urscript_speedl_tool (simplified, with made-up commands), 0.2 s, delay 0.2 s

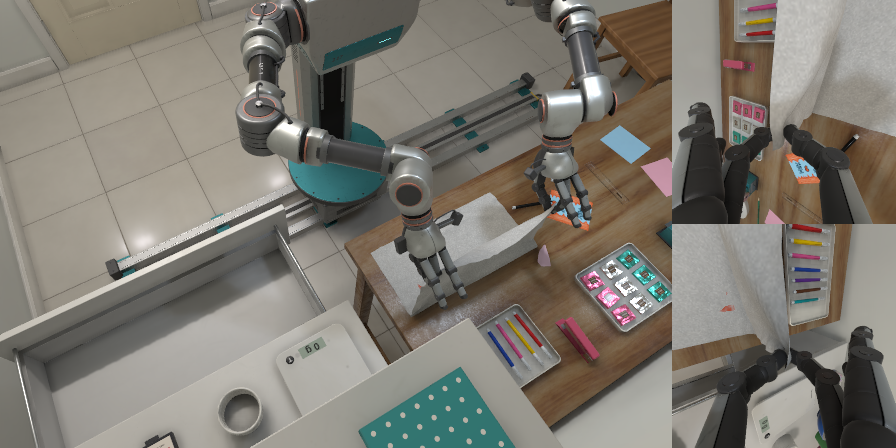R 204 924 388, 25 86 -44, 43 -51 -75, 0, tips 0 -5 143, 23 83 143, 0 6 149, -23 78 145. L 511 935 576, 16 86 -49, -48 50 72, 0, tips 0 8 146, 23 -87 141, 0 -7 148, -23 -78 145. Base. Camera 1857, 1 87 49, 100 -1 0

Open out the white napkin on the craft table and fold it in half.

right: speedl(in_tool([0.003, 0.081, 0.085, -0.18, -0.03, 0.03]), a=5)
right: rq_move(255)
right: set_thumb([0.000, 0.000, 0.000])
right: set_index([0.000, 0.000, 0.000])
right: set_middle([0.000, 0.000, 0.000])
right: set_ring([0.000, 0.000, 0.000])
left: speedl(in_tool([0.004, -0.075, 0.034, 0.19, 0.01, -0.02]), a=5)
left: rq_move(255)
left: set_thumb([0.000, 0.000, 0.000])
left: set_index([0.000, 0.000, 0.000])
left: set_middle([0.000, 0.000, 0.000])
left: set_ring([0.000, 0.000, 0.000])
set_base([0.000, 0.000, 0.00])
